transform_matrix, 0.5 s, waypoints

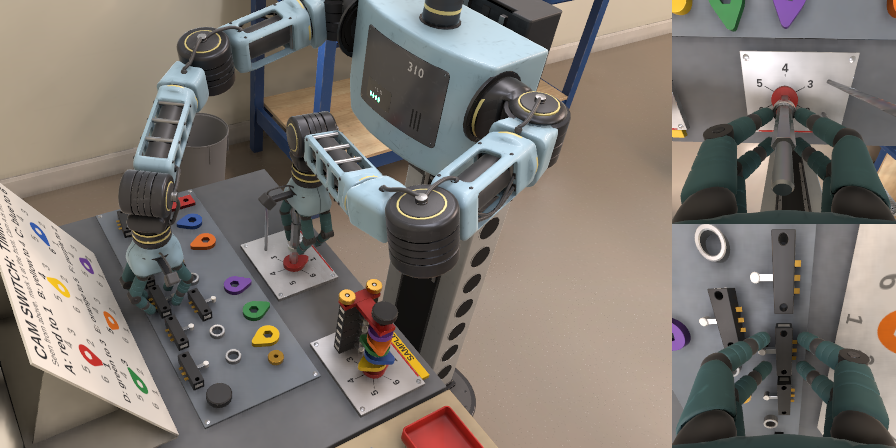R 560 -51 29, 0 0 -100, 100 -9 0, 28, tips 19 -22 131, 19 22 131, -19 22 131, -19 -22 131. L 296 -2 72, 0 1 -100, -9 -100 -1, 21, tips 19 18 131, 19 -19 132, -19 -15 130, -19 16 131. Camera 853 699 887, -50 -56 -65, -79 60 9
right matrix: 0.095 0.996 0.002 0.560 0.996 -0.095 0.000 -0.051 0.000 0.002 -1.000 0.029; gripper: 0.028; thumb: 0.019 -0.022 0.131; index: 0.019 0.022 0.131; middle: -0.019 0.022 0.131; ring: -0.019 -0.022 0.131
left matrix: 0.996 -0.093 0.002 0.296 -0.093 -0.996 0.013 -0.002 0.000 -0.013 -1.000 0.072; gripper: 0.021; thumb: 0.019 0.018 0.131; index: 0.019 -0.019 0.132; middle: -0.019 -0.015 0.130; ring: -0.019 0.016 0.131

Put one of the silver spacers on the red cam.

right matrix: 0.095 0.996 0.002 0.560 0.996 -0.095 0.000 -0.051 0.000 0.002 -1.000 0.027; gripper: 0.018; thumb: 0.019 -0.016 0.131; index: 0.019 0.017 0.131; middle: -0.019 0.017 0.131; ring: -0.019 -0.017 0.131
left matrix: 0.996 -0.093 0.002 0.296 -0.093 -0.996 0.011 -0.002 0.001 -0.011 -1.000 0.074; gripper: 0.018; index: 0.019 -0.017 0.131; middle: -0.019 -0.015 0.131
